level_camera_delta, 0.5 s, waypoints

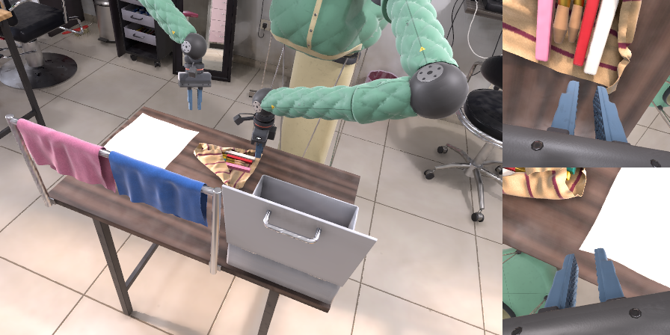R -131 780 1113, 5 92 -38, -96 -6 -26, 20. L 110 841 956, 1 100 0, 25 0 97, 18. Camera 1653, 7 69 72, 100 -10 0

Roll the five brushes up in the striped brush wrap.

R500500500 L503532500500501500500
